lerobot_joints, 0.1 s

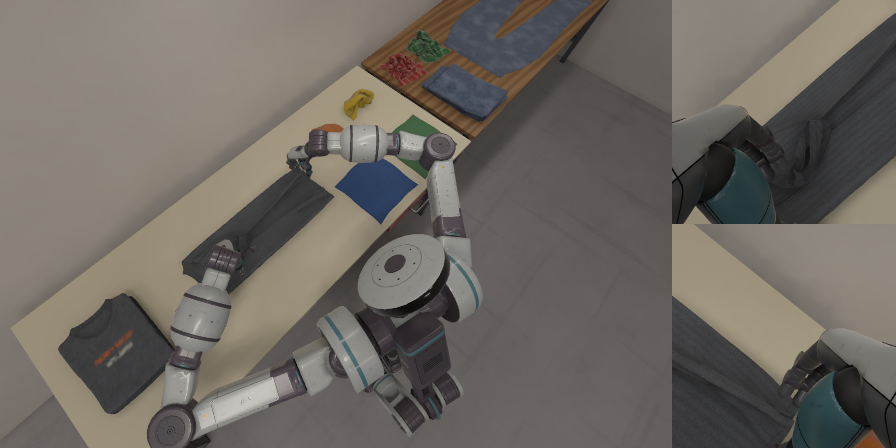R joints 133 36 -95 94 77 -65 40, 844 -53 901, -11 -5 -99, 92 38 -12, 54, tips 21 21 153, 30 96 154, 5 95 155. L joints -30 96 80 131 80 -83 52, 570 373 961, -18 -1 -98, -98 -9 18, 60, tips 21 -18 153, 30 -98 155, 6 -98 155. Torso joints 286. Base. Camera 43 295 2178, 35 -24 -90, -53 -85 2
{"right_j1.pos": 132.8, "right_j2.pos": 35.6, "right_j3.pos": -94.8, "right_j4.pos": 93.6, "right_j5.pos": 77.1, "right_j6.pos": -64.9, "right_j7.pos": 39.5, "right_grip.pos": 46, "right_thumb_x.pos": 21.3, "right_thumb_y.pos": 20.7, "right_thumb_z.pos": 153.1, "right_index_x.pos": 29.5, "right_index_y.pos": 95.5, "right_index_z.pos": 154.4, "right_middle_x.pos": 5.4, "right_middle_y.pos": 95.4, "right_middle_z.pos": 154.7, "left_j1.pos": -29.8, "left_j2.pos": 95.7, "left_j3.pos": 80.3, "left_j4.pos": 131.2, "left_j5.pos": 80.3, "left_j6.pos": -83.1, "left_j7.pos": 52.4, "left_grip.pos": 51, "left_thumb_x.pos": 21.1, "left_thumb_y.pos": -17.7, "left_thumb_z.pos": 153.2, "left_index_x.pos": 30.1, "left_index_y.pos": -98.1, "left_index_z.pos": 154.5, "left_middle_x.pos": 5.7, "left_middle_y.pos": -98.4, "left_middle_z.pos": 154.9, "t1.pos": 286.4, "forward.pos": 0.0, "left.pos": 0.0, "turn_left.pos": 0.0}

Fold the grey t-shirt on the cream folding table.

{"right_j1.pos": 132.8, "right_j2.pos": 38.1, "right_j3.pos": -93.9, "right_j4.pos": 98.1, "right_j5.pos": 75.8, "right_j6.pos": -63.8, "right_j7.pos": 39.9, "right_grip.pos": 48, "right_thumb_x.pos": 21.3, "right_thumb_y.pos": 19.0, "right_thumb_z.pos": 153.1, "right_index_x.pos": 29.5, "right_index_y.pos": 96.9, "right_index_z.pos": 154.7, "right_middle_x.pos": 5.5, "right_middle_y.pos": 96.3, "right_middle_z.pos": 154.7, "left_j1.pos": -29.8, "left_j2.pos": 95.8, "left_j3.pos": 80.3, "left_j4.pos": 131.1, "left_j5.pos": 80.3, "left_j6.pos": -83.2, "left_j7.pos": 52.4, "left_grip.pos": 50, "left_thumb_x.pos": 21.3, "left_thumb_y.pos": -17.4, "left_thumb_z.pos": 153.2, "left_index_x.pos": 30.1, "left_index_y.pos": -98.3, "left_index_z.pos": 154.5, "left_middle_x.pos": 5.7, "left_middle_y.pos": -98.5, "left_middle_z.pos": 154.8, "t1.pos": 286.3, "forward.pos": 0.0, "left.pos": 0.0, "turn_left.pos": 0.0}
